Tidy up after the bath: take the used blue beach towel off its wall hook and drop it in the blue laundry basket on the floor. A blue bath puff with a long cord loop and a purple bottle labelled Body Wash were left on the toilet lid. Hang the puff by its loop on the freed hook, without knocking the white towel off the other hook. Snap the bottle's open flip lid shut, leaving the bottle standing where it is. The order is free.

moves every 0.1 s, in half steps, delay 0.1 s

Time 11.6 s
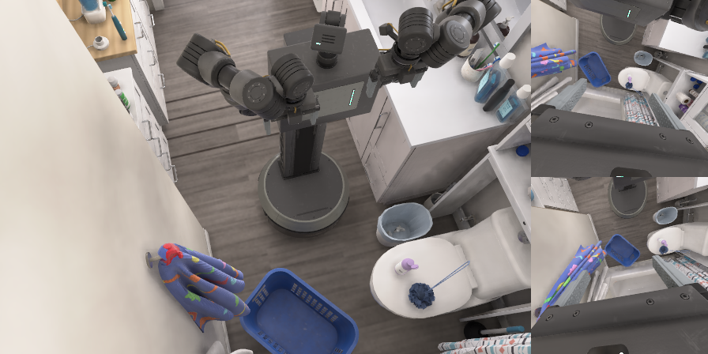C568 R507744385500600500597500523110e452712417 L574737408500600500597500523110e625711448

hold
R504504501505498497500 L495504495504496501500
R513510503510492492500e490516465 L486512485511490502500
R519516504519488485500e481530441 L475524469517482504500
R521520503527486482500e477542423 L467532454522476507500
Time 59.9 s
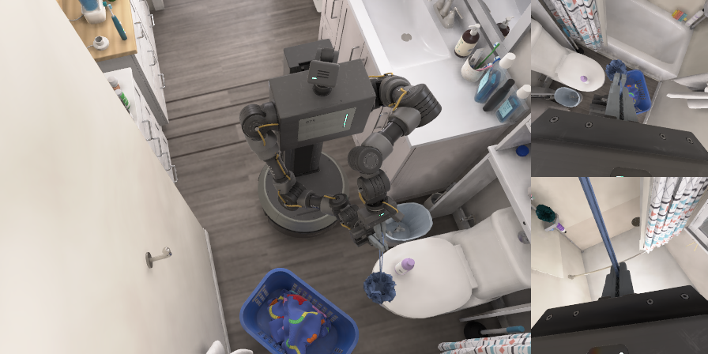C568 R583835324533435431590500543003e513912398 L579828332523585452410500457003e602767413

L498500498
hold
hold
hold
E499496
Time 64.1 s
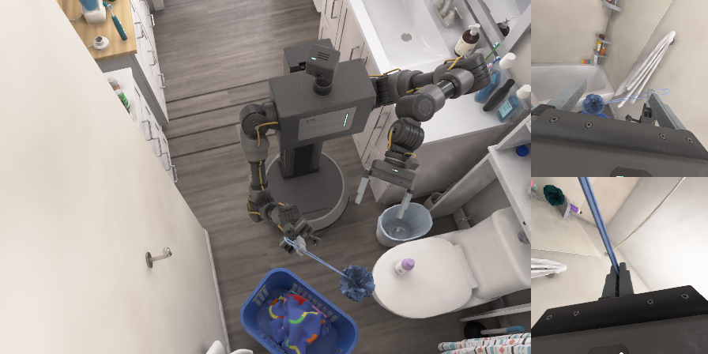C568 R512804315509424435567456560003e481910384 L566776337462536415407485535110e639759435

R399434494501490474500 L482442505472530505500
R402430495501490474500 L485442506472528506500
R405428498501492474500e462452457 L482446505474528506500
R406424500500492472500e464446456 L480448504474530504500
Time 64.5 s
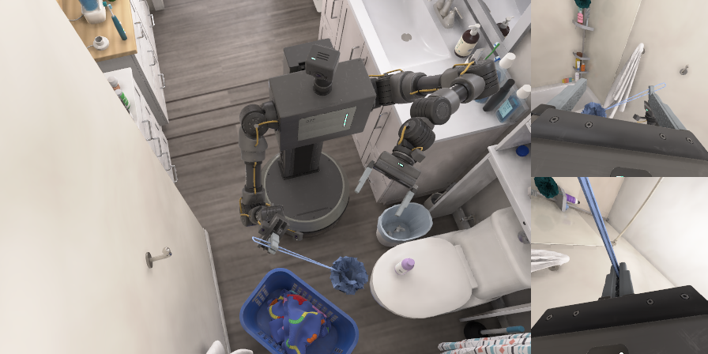C568 R492790314500424435553445564003e473903377 L563765338444519419417491555110e648765433

R408422501500490472500e470442456 L473450502474530504500
R408418501500490472500e474436456 L468452502474530506500
R411418502501490474500e475434458 L461460500474528506500
R410416505502490471500e473426459 L457462500472528505500
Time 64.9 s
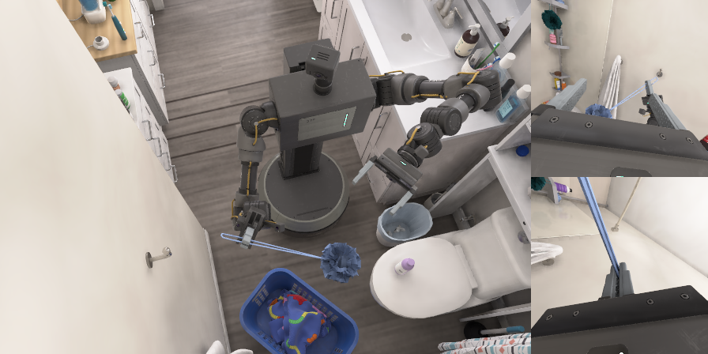C568 R473774314490425435537436567003e466891368 L557755339428503430430500572110e652770429

R410422505502490471500e471426464 L452466497472530505500
R411428502501490474500e471428470 L449466496474530506500
R412442500501490474500e468440478 L445470496474530506500
R413458497501490474500 L442474495472530506500
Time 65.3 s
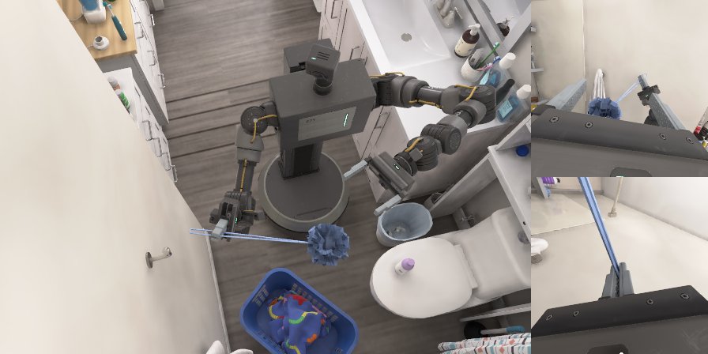C568 R455759315481428433519430569003e460876361 L548748338416489447446513583110e649776419

R416478494501492476500 L441476493472530505500
R422492492500492478500 L441476493474528506500
R432498492502494482500 L451480495478524504500
R451500495501494487500 L465486499484518504500
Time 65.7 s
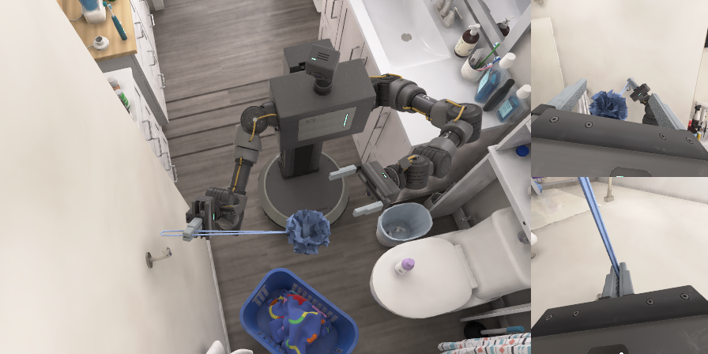C568 R439755314474432432503428570003e453869359 L536743337408478468463527589110e639782407

R471500498501498491500 L483492500490510502500
L496496501
hold
hold
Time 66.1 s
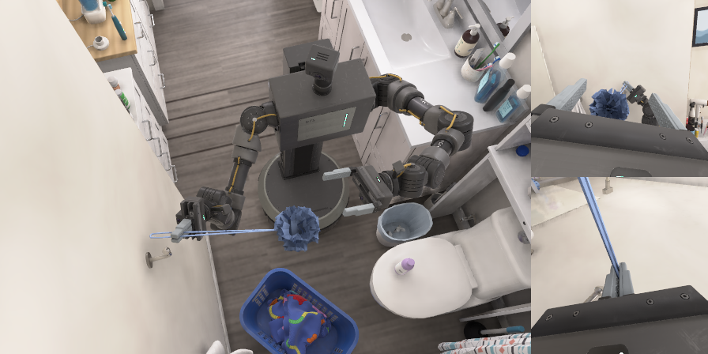C568 R433755314471434431499428569003e450868360 L532741337406476475468532589110e633785402

hold
hold
hold
hold
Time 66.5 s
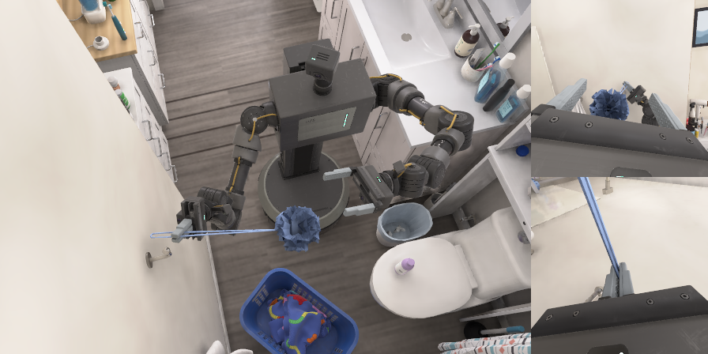C568 R433755314471434431499428569003e450868360 L532741337406475475468532589110e633785402

R501500502
R499500503
hold
hold
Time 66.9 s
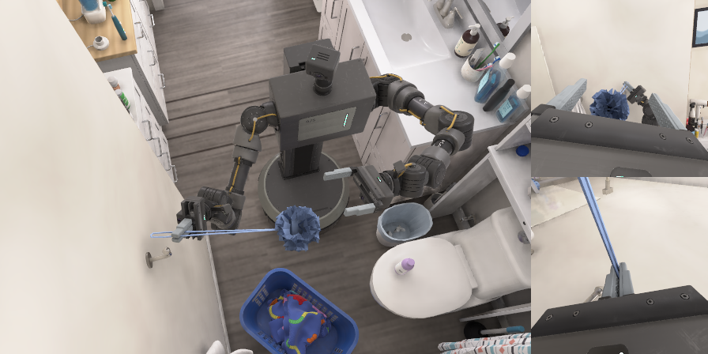C568 R433755314471434431499428569003e450868360 L532741337406475475468532589110e633785402

hold
L496510495503500501500
L489522487505502502500
L481538478510504503500
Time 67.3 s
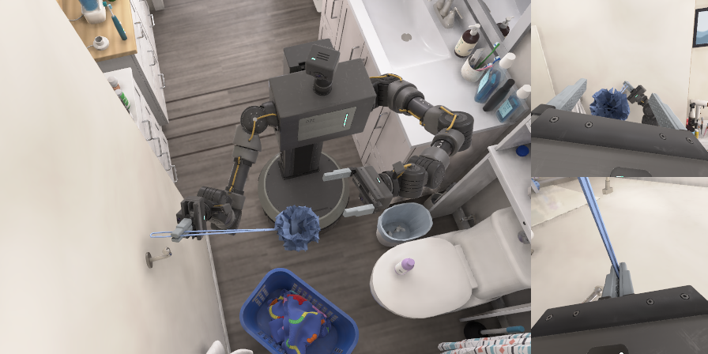C568 R433755314471434431499428569003e450868360 L532743336406475475468531589110e633785402

L474550467511504502500
L471556464511504502500
L471556464512504504500e473528474
L472552468512504504500e471528475
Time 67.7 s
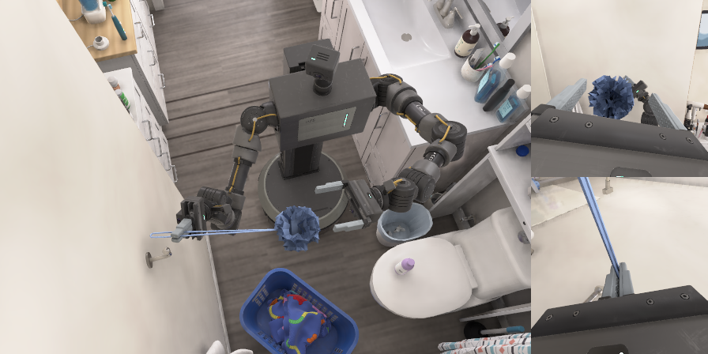C568 R433755314471434431499428569003e450868360 L526753330406476476470524593110e629791397

L473546470511504502500
L473534476509502501500
L473522480505502502500
L476508488503500501500
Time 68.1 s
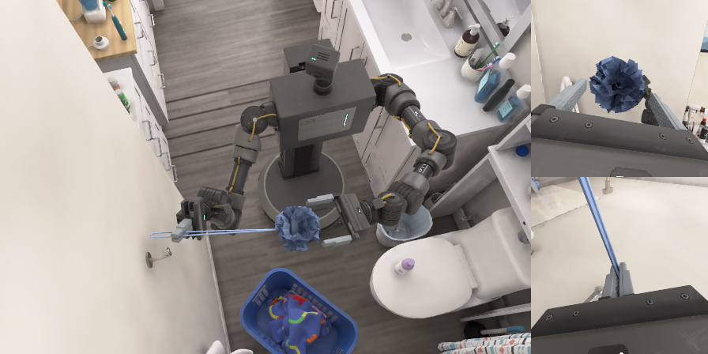C568 R433755314471434431499428569003e450868360 L521761324406476476472516595110e623797392

L478500493
L484494498
L489496498
hold
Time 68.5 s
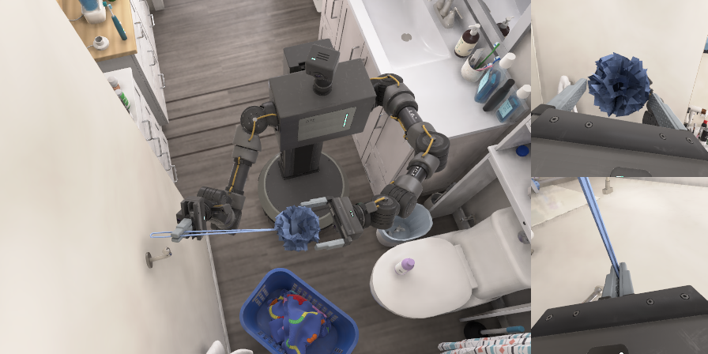C568 R433755314471434431499428569003e450868360 L517761322406476476472515595110e618798390

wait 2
L501500502500500500460
L501500502500500500460
L501500502500500500460
hold
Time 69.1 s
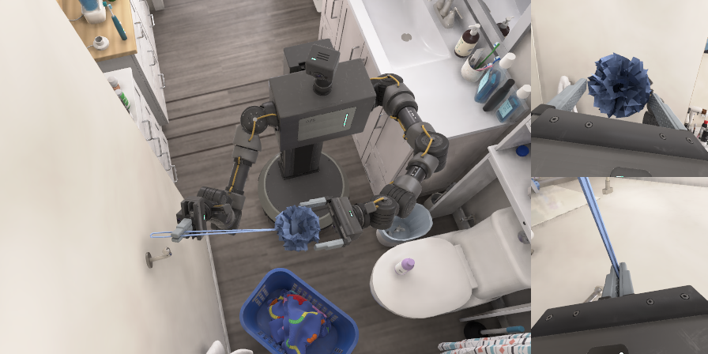C568 R433755314471434431499428569003e450868360 L516761322406476476472515595110e617798390

hold
L500498500
hold
L500500500500500500460
R509498501498494501500 L498500501500500500490
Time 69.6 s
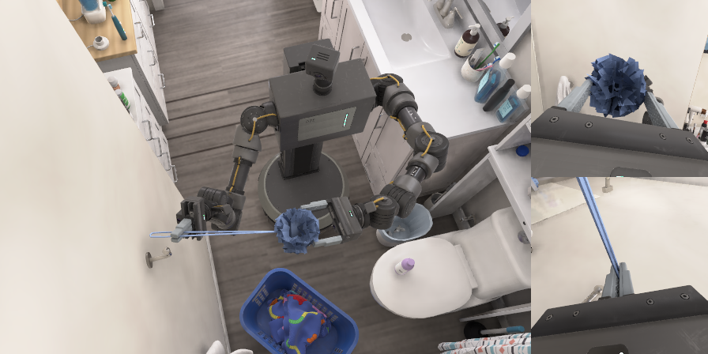C568 R432755314470434431500428569003e451868360 L516761322406476476472516595087e617798390

L493500505500502500490
L493500505500504500490
L494500502500504500490
L491502505499504498490
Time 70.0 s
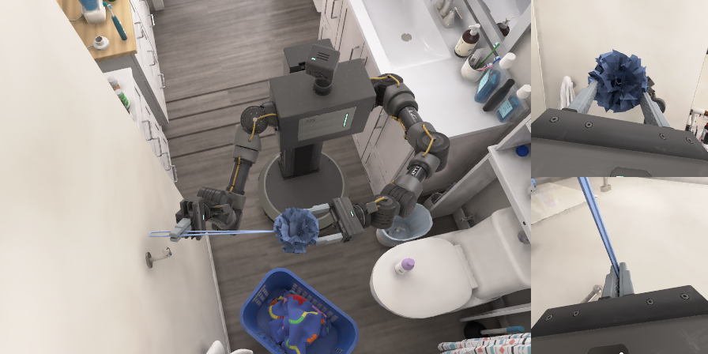C568 R432755314470433432499429570003e451868360 L517761321407475474470515594071e618798391

L491500505499504498490
L491500505499506498490
hold
L492502507
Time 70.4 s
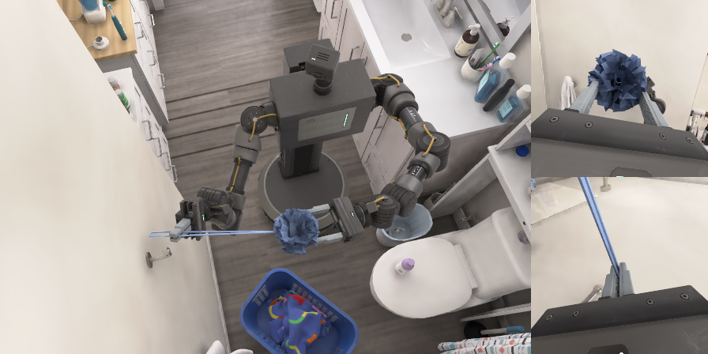C568 R432755314470433432499429570003e451868360 L517761321407475474469514594070e618797391

hold
L492502507497506497500
hold
hold
L491502505499506496540
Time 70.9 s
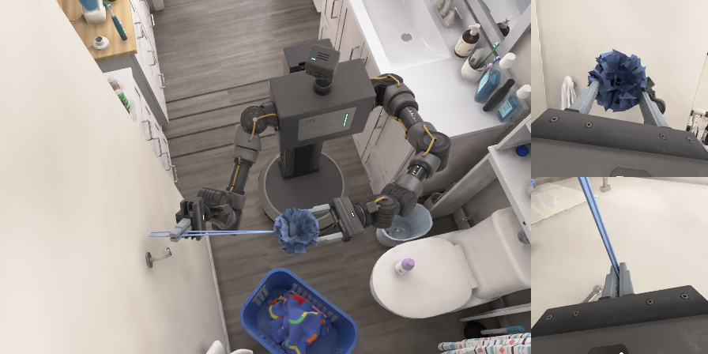C568 R432755314470433432499429570003e451868360 L517761321407475474469514594070e619797391

R508500499
hold
hold
hold
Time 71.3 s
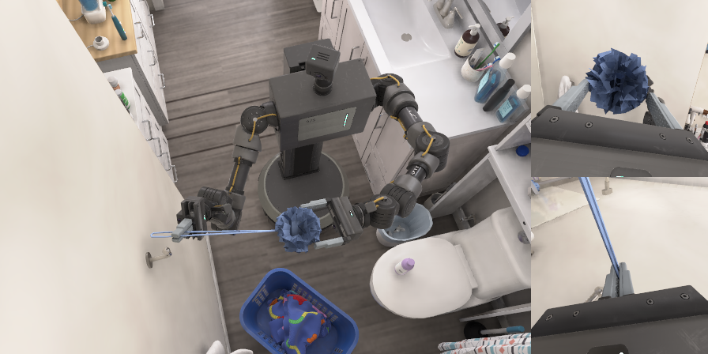C568 R433755314472433431498428570003e450868360 L516761322406476475471515595108e618797391

hold
hold
L498498501
L493498498
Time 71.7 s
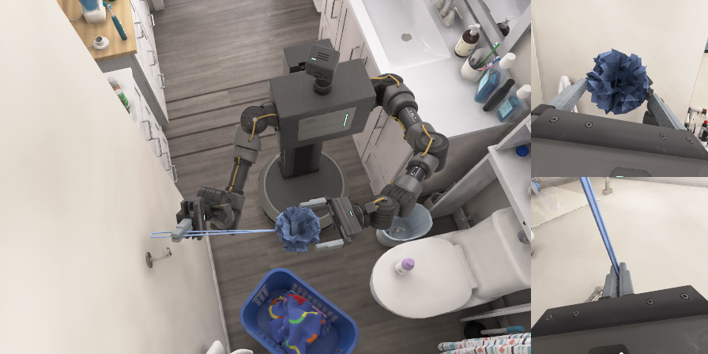C568 R433755314472433431498428570003e450868360 L516761322406476476472516595110e617798390

L486496497
L483496496
L486496497
L491496499
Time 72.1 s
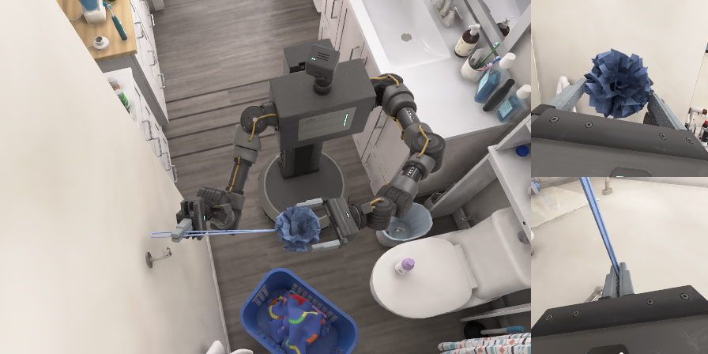C568 R433755314472433431498428570003e450868360 L514761321406476476472516595110e614798390

hold
hold
L500500500500500500460
L500500500500500500460
L500500500500500500460
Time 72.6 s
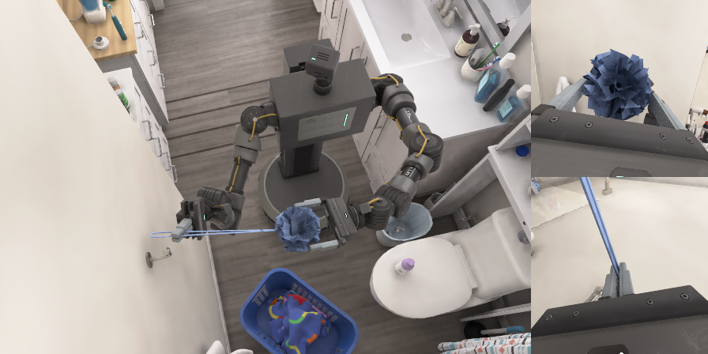C568 R433755314472433431498428570003e450868360 L513760321406476476472516595110e613797390

L501500502500500500460
L503498501501500502490
L503498501501500502490
L502498499500500500490
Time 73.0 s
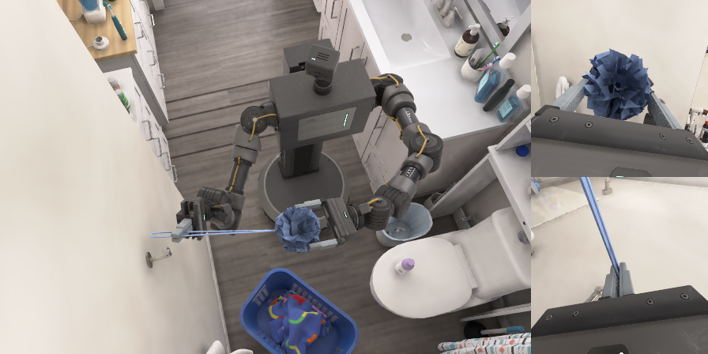C568 R433755314472434431498428570003e450868360 L513760321406476476472515595103e613798390

hold
hold
hold
hold
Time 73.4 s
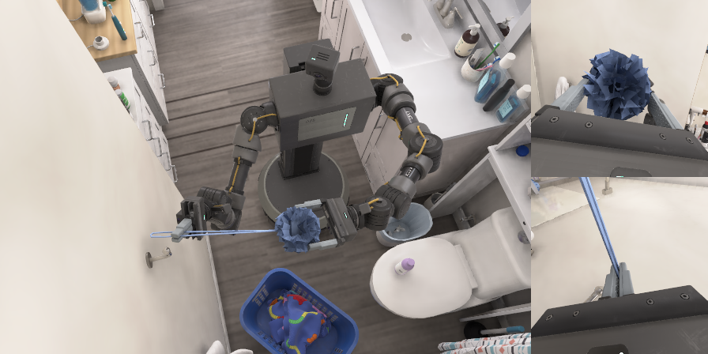C568 R433755314472434431498428570003e450868360 L513760321406476476472516595103e612798390

hold
R499502498 L501504497
R500508494 L500510496498500501500
R498514490498500501500 L500518489
R499516486496500501500 L501522485497500503500
R498518484 L500524483497500503500
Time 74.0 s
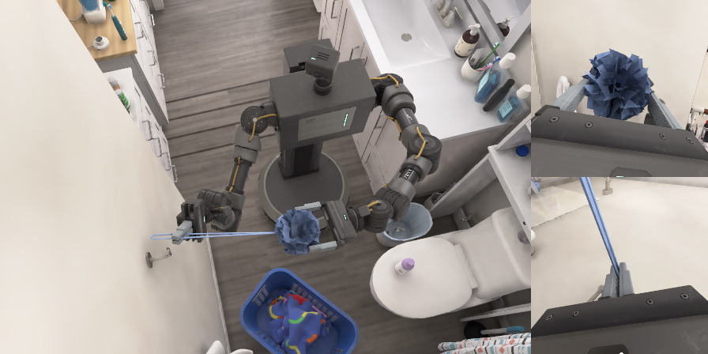C568 R433757312472432432499429571003e450871361 L512763319406475477472516595103e611800389

R498520484496498501500 L501524485496498501500
R499518486 L499522487496498501500
R499514487 L499520487
R499512487 L501516487
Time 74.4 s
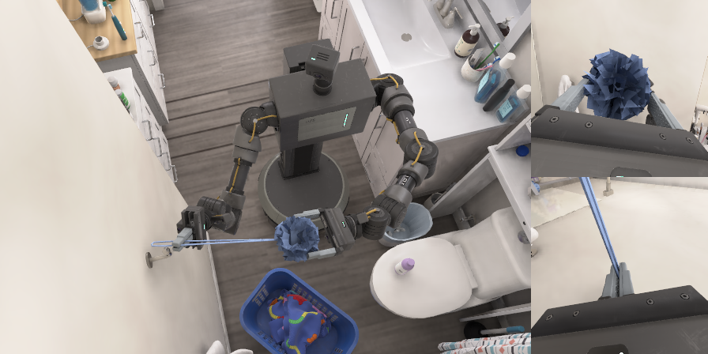C568 R433760309473431433499430572003e450874362 L512768317406474477472518594103e610803387

R499512487 L502512489
R500512489 L502506493
R500510489
R500512489
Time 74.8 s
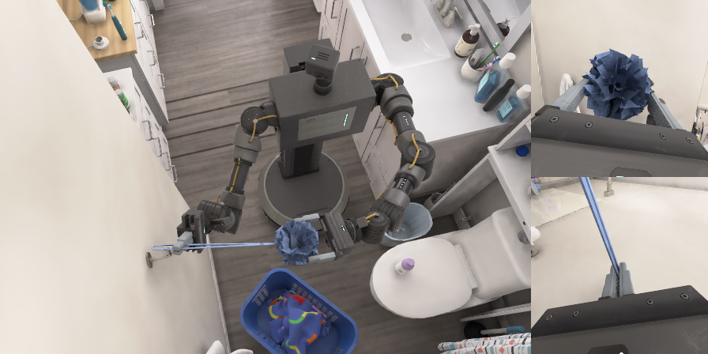C568 R433762307474430433500431572003e450875363 L512770315406474477472518594103e609806386

R499514487
hold
hold
R499518477506500500500 L500504489
R501522463512500498500 L501506485
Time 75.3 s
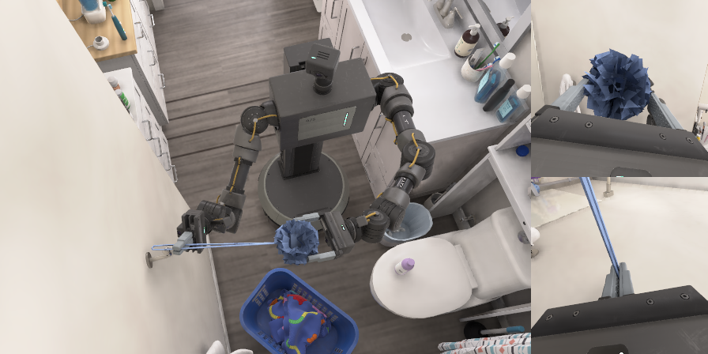C568 R433762307474430433499431573003e450876363 L512770315406474476471519594103e609806386

R501528452514500499500e496500501 L501508480503500501500
R501534448516500498500e498500501 L499508481503502501500
R501540437519498499500e502500499 L498510479504502500500
R501546426521498498500e506500498 L498512473
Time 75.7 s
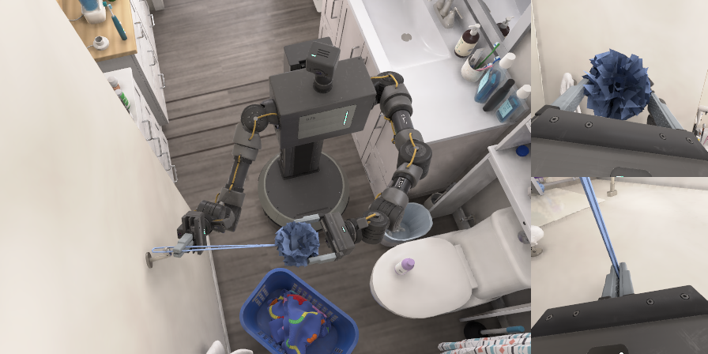C568 R433762306474432431500429570003e449875363 L512770314407473476471516594103e606807385

R505550419525498499500 L499512470504502499500
R503554413527498498500 L498514468504502499500
R505554412525498499500 L498514468
hold
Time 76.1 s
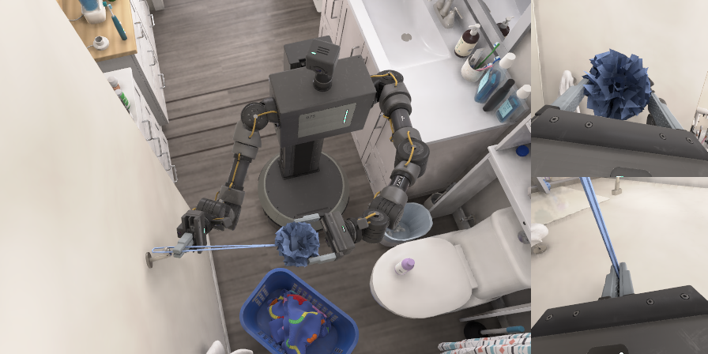C568 R433763306474435428500426567003e449874363 L512770314407474475471513595103e604808385

hold
L500514468
hold
R498520462504500499500 L498518462503500501500
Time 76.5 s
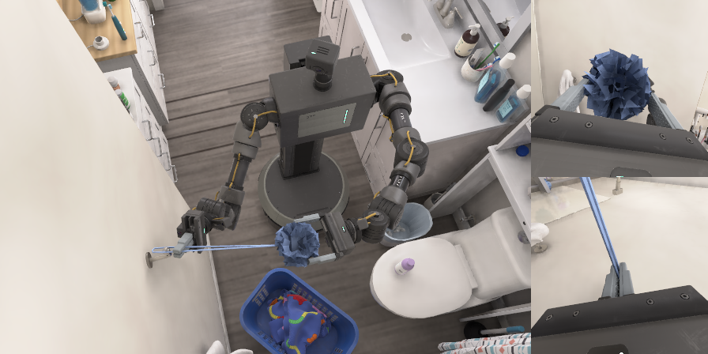C568 R433763305474436428500425567003e449874363 L512770314407475475471513595103e604808385

hold
L498516467
L498504484502496499500
R500518461
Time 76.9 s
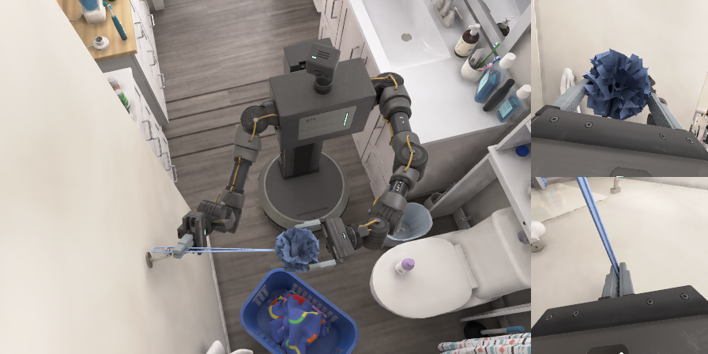C568 R433763305473434430502427568003e450875362 L513772311406475476472512595102e603809385

R497516465510494498500 L493500492502498499500
R493510471514492499500 L488490502506498500500
R489504472523492498500 L487480510515498501500
R489502472532494500500 L486484508524500501500
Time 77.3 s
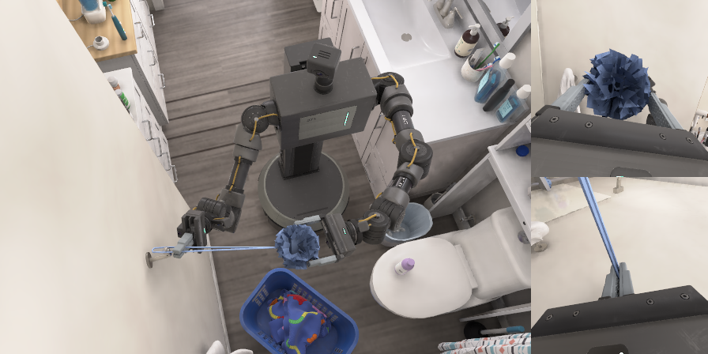C568 R433762305473440425499422563003e448872362 L513768314407476472470507595102e607804387

R491502471539496502500 L487492499532502500500
R497504469542498503500 L493498494537504501500
R503508469544500502500 L502500493539506502500
R507512469544500502500 L505500492537506503500
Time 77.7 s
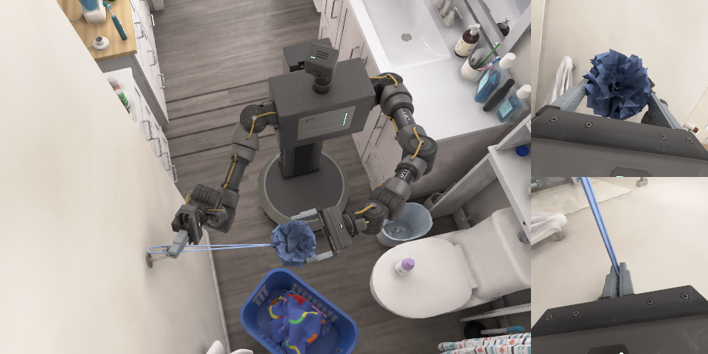C568 R431762304475457413499411545003e445864361 L510766314407482467469486594102e609800388

R505514470545502500500 L505502492537506503500
R504516471545502500500 L503502490539506502500
R501516474545502500500 L501500491539508502500
R498518477545504500500 L499500492537508503500
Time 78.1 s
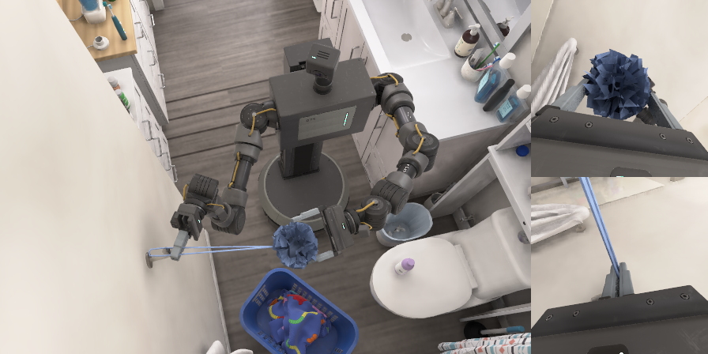C568 R432762302475482405502402518003e454851354 L511766313408490463470460587102e609797390

R496518480544504498500 L496500495536508503500
R497518486542504499500 L497498499534506504500
R496512495532504498500 L497496503525506503500
L498496507512508504500
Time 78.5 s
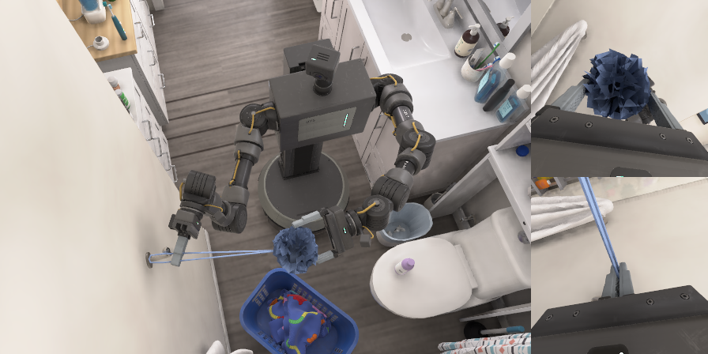C568 R432765299475508403502400491003e457838353 L511766311407499462470439573102e605794391

hold
hold
hold
R501496508 L501498508
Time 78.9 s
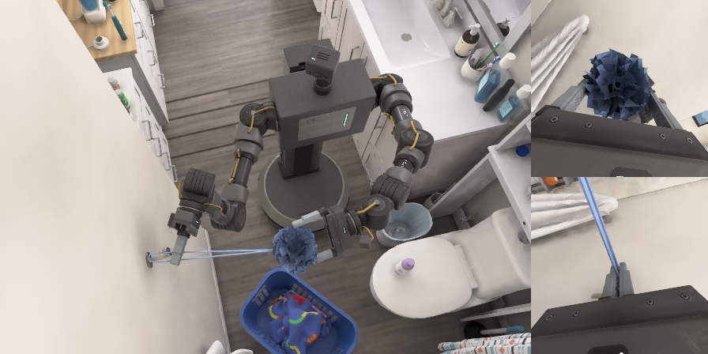C568 R432765299475511404503401488003e456835353 L511766312407501463471436571102e603793392

R504492520 L501498514499506503500
R504492526e507484497
R503498525503502497500 L501502508501504502500
R502508516 L499512503
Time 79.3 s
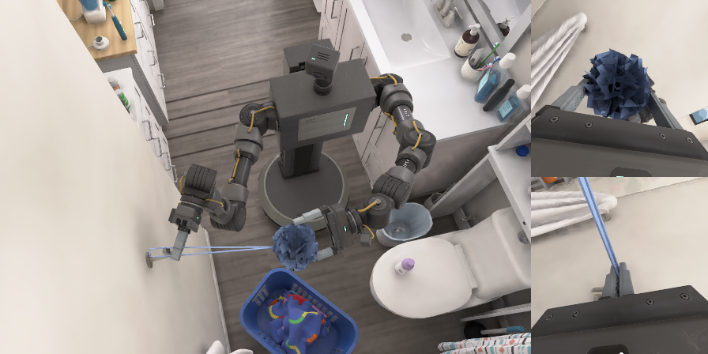C568 R432764303473511405503401487003e457834353 L512766313406500465473435571102e605793392

R500514506503498497500 L497518499
R501518504505496496500 L497516497502500499500
R502522506
R500518511500498496500 L496502501502500499500
